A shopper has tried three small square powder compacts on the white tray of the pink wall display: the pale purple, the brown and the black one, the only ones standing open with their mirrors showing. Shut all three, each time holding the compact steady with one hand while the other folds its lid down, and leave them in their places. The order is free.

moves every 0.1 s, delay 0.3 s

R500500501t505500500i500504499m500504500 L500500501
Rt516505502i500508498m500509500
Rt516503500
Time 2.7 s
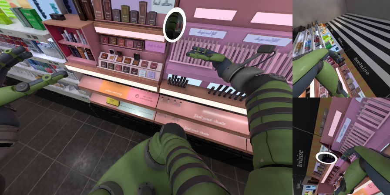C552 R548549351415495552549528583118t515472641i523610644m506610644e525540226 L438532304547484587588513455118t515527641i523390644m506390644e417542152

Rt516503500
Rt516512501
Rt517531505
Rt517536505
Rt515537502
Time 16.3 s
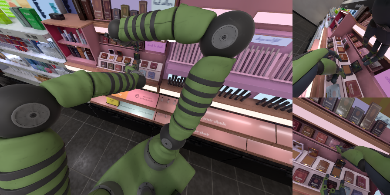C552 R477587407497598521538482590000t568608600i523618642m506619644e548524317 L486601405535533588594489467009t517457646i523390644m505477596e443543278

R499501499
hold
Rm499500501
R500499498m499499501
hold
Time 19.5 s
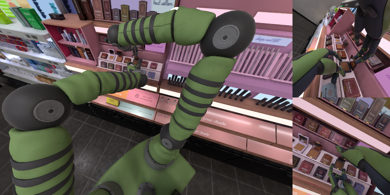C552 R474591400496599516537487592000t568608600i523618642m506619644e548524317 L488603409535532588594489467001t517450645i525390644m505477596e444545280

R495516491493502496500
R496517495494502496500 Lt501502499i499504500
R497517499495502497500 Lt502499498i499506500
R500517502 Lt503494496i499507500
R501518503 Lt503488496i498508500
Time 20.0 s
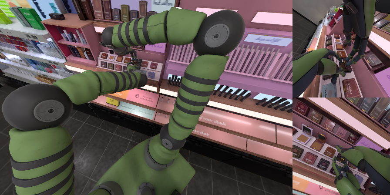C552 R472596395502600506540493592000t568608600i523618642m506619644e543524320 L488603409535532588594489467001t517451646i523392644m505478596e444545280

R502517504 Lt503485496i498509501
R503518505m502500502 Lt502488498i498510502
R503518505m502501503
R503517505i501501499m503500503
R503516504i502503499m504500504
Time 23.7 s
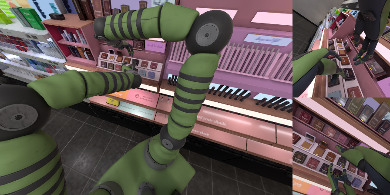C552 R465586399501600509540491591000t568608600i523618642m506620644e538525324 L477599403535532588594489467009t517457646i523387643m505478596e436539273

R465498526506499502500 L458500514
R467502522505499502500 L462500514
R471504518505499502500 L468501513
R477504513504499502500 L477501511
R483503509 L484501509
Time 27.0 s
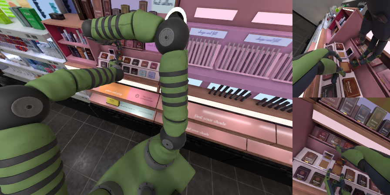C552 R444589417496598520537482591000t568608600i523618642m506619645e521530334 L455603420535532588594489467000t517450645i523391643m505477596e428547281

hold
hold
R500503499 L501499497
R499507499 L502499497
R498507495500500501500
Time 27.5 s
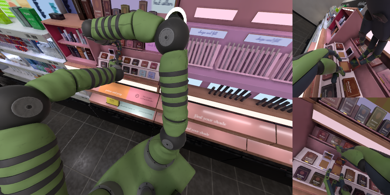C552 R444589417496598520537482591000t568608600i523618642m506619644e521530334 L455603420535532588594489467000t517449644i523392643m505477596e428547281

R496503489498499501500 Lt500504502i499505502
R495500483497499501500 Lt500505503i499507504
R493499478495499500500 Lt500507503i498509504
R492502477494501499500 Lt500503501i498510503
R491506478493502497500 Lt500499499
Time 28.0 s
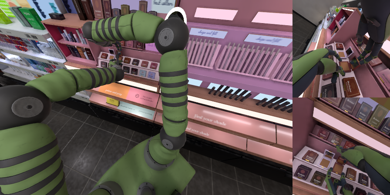C552 R443591416496598519537484591000t568608600i523618642m506619644e521530334 L455603420535532588594489467002t518451645i523392643m505478596e429547281

R491511481493502496500 Lt500491497i500503499
R491514484493502496500m500499501
R493517489492502496500
R495519493493503496500
R498519498494502497500
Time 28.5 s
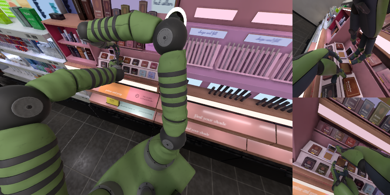C552 R440593408498599511538490592000t568608600i523618642m506620644e518531334 L456603420535532588594489467004t517456646i523397645m505478596e429547281

R500519501
R502519504 Lt501495499i500499499
R503519505m499497501 Lt503492499
R503519506m499496502 Lt504489499i499499499
R503519506m499497503 Lt505487498i499501499
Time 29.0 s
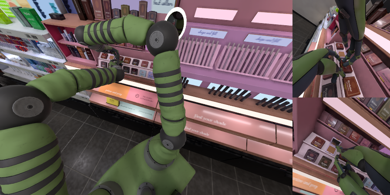C552 R439600406503600505540494592000t568608600i523618642m506621643e513533337 L456604420535532588594489467004t516454645i523394644m505477596e429547281

Rm499498504 Lt504487497i499503500
Ri501501499m500496505 Lt503488496i499506501
R502511501i502503498
R501505497i503505498m501497505
R499497492i501502499m502499504 Lt499500501i501503502
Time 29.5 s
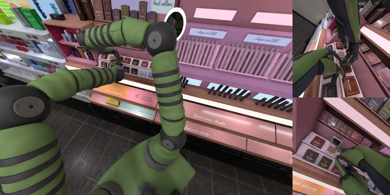C552 R439601409504599509540490591000t568608600i523617642m505616643e512533338 L456604421535532588593488466001t518451645i523392642m505477596e428547282

R499492490493500502500i499499501m502502503 Lt498499501i501505503
R499491491m501508500 L498498499t497499501i501507503
Rm499509496 Lt497496500i501509502
Rm497507494 Lt498495498i500509500
Rm498500497 Lt500491497i499507500
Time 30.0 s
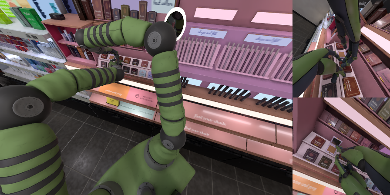C552 R439600406504600506540492591000t568608600i524619641m508618647e513533336 L455603420535532588594489467003t517453646i524393644m505478596e428547281

R500498498m499496500
hold
Rm501497501
Lt501506501i500494500
Lt502509501i500491499
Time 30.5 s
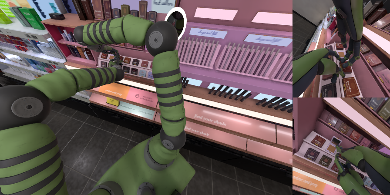C552 R439599405503600504540495591000t568608600i524618642m505622643e513533336 L456603420535532588594489467002t516452645i524394644m505478596e429547281

Lt503510501i500490498
Lt500505501i500496499
Lt499499500i500502500
Lt498496500i500504501
hold
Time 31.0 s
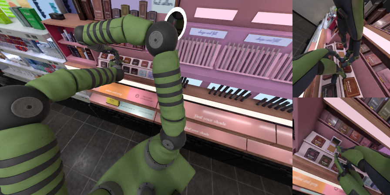C552 R439599405503600503540496591000t568608600i524618642m506620643e513533336 L456603420535532588594489467014t519460646i524384643m505478596e429547281

Li499501500
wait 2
R500494498501500500500 L499497495
R499487497502500501500 L497495490
R498477499504499501500 L494491482
R497469501505499502500 L490488477
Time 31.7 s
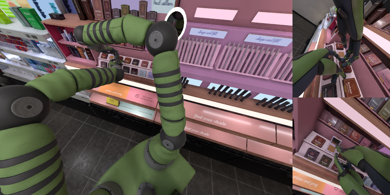C552 R439598405503600504540495591000t568608600i524618642m506620644e513533336 L455603420535532588594489467009t517457646i523388643m505478596e429547281

R494465509506498502500 L482488480
R491464518507499503500 L472489486
R486470527508498503500 L465493497
R482478532508498503500 L462496504
R481489531507498503500 L466499509
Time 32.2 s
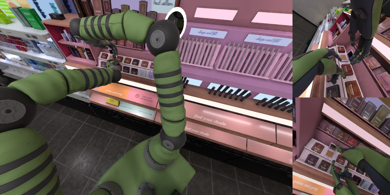C552 R437588408501600510539491592000t568608600i524618642m506620644e513532335 L451600414535532588594489467009t517457646i523388643m505478596e425542275

R482497527506499502500 L471500511
R484502520505499502500 L479501511
R488504513 L486501509
R492503507503499501500 L493501506
hold
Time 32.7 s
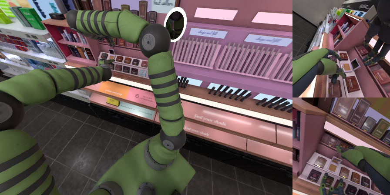C552 R430583420497598518538484591000t568608600i524618642m506620644e507535338 L438599417535532588594489467009t517457646i523388643m505478596e420543274

hold
hold
hold
R500503500500501500500 L502502504
R500507501 L504504510
R499511502 L506507516
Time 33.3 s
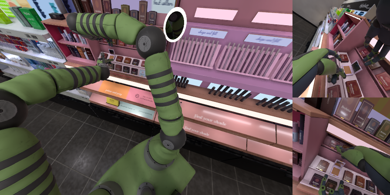C552 R428584422496598521537482591000t568608600i524618642m506620644e505536338 L436600419535532588594489467009t517457646i523388643m505478596e419544276

R499512502 L507508517
R500510501 L506507515
R500507500 L504505510
L502502506
hold
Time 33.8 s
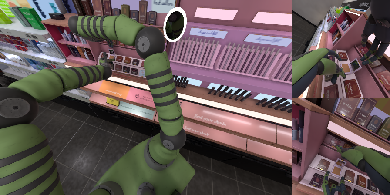C552 R428588423496598521538482591000t568608600i524618642m506620644e505537339 L438602424535533588594489467009t517457646i523388643m505478596e421548280

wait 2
L500499498
hold
Lt500494499i500507501
hold
Lt500495499
Lt500496499i500502500
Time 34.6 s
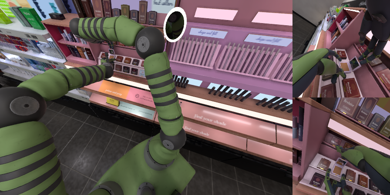C552 R428589423496598521538482591000t568608600i524618642m506620644e505537339 L439603426535532588594489467009t517457646i523388643m505478596e422550282

Lt500494499i500503500
Lt499492498i500504500
Lt499491498i500506500
Lt500488497i500507501
Lt500488497i500508501
Lt501487497i499509502
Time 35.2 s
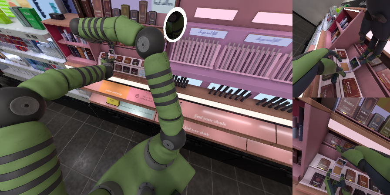C552 R428589423496598521538482591000t568608600i524618642m506620644e505537339 L439603426535532588594489467002t517452645i523393643m505477596e422550282

hold
hold
R500504499
R499508499
R498507495499500500500
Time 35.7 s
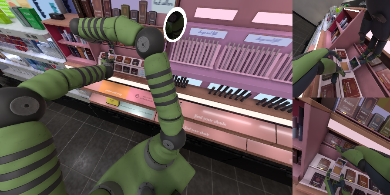C552 R428589423496598521538482591000t568608600i524618642m506620644e505537339 L439603426535532588594489467000t517450645i523392643m505477596e422550282

R497503490498500501500e501501503
R495499483497500501500
R493498478496500500500i500499500
R491502476494500499500 L500499498
R490505477493501497500
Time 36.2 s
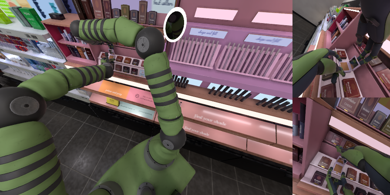C552 R427591421496598519538484591000t568608600i524619642m506620644e505538340 L439603426535532588594489467000t517450645i523392643m505477596e422550282

R491510480492502496500
R491514484492503495500m499499501
R493517489492503495500
R494520493492503495500m500499501
R497519498494502496500
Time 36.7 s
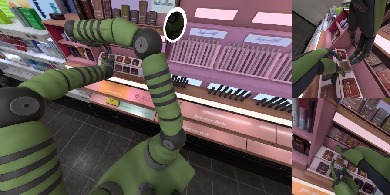C552 R424594413499599510539491592000t568608600i524618642m506620644e501539340 L439603426535532588594489467000t517450645i523392643m505477596e422550282

R500519501
R502520504 Lt501502501i499504501
R503521506m500496501 Lt503503501i498506501
R503520506m500496502 Lt505502501i498509501
R503519506m501496503 Lt504500500i498510501
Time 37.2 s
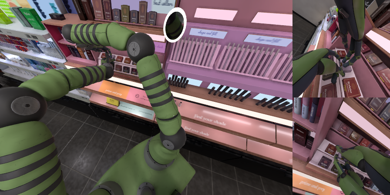C552 R423600412505600505541493591000t568608600i524618642m506620643e496542342 L439604426535532588594489467002t516451645i524392643m505477596e422550283

R503519505i500502500m501497505 Lt502497499i499511500
R503517504i501503500m502494505 Lt500493498i499511501
R502511501i501505499m503494505
R501505497i502507498m504495505 Lt497496499i501500500
R499498493i502509497m505496505 Lt495494499i501500501
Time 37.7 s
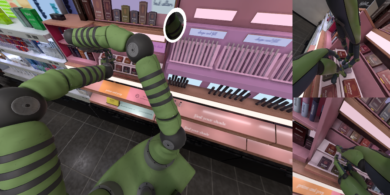C552 R423601415507599509541489590000t568608600i523616642m505616643e495543342 L439604427535532588594489467003t520454645i522395643m505478596e422551284

R498492490i500504499m504498504 Lt494492499i502500501
R498492491i499497501m503502502 Lt494492499i502503502
Ri499494502m499507498 Lt496493499i501507502
Ri499495501m495507494 Lt499495498i500511501
R501496498m494507494 L500500498
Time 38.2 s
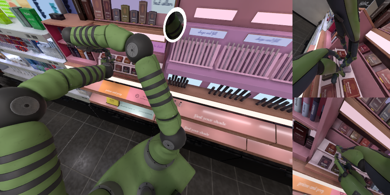C552 R422600412506600505541493591000t568608600i524624640m510617648e495542341 L439603426535532588594489467001t515450645i524391644m505478596e422550282

Rm497500498
Rm500497501 Lt504500500i497503500
R500499498m502495502 Lt506499500i495504500
Lt506506501i497496500
L500499499t503508501i500493499
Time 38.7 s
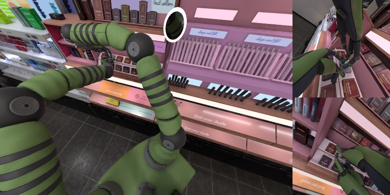C552 R422599411505600503541496591000t568608600i524618641m505622643e496542341 L439603426535532588594489467002t516452645i525393644m505478596e422550282

Lt499509500i504492499
Lt496504500
Lt496498500i501500500
Lt497495500i499502501
Li499503501
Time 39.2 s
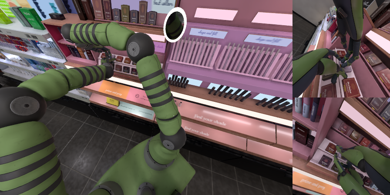C552 R422599411505600503541496591000t568608600i524618641m506620644e496542341 L439604426535532588594489467016t520462646i525385643m505478596e422550282

L500499498
Li499501500
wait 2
R500494497 L499496494
R500490494 L497494488
R501483489 L494490479
R503478483 L492488470
R505474477 L493487462
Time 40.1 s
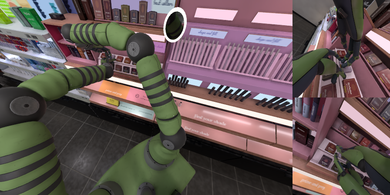C552 R422599411505600503541496591000t568608600i524618641m506620644e496542341 L439603425535532588594489467010t517458646i523388643m505478596e422549281

R507472472 L497489455
R508472469 L501492451
R509474467 L503494450
R508476470 L504496454
R507480473 L503497460
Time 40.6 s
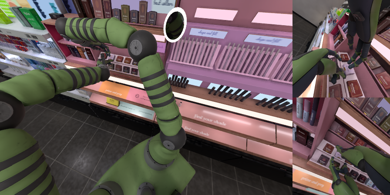C552 R424590404504600503541496591000t568608600i524618641m506620644e500537336 L437599413535532588594489467010t517458646i523388643m505478596e418541270

R506485479e508495495 L503498469
R505489484 L503499477
R503493490 L502499486
L502499492
hold
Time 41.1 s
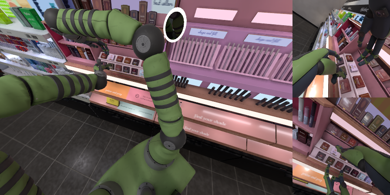C552 R427582394504600503541496591000t568608600i524618641m506620644e504534333 L438598398535532588594489467010t517458646i523388643m505478596e416534260

hold
hold
hold
hold
hold
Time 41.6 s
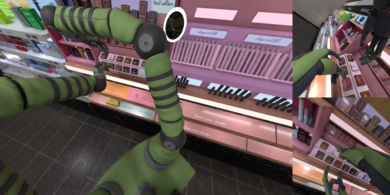C552 R427581392505600503541496591000t568608600i524618641m506620644e505533332 L438598395535532588594489467010t517458646i523388643m505478596e416534259

R501499499 L501499499
hold
hold
hold
hold
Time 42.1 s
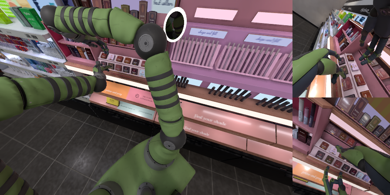C552 R427581392505600503541496591000t568608600i524618641m506620644e505533332 L438598395535532588594489467010t517458646i523388643m505478596e416534259

done
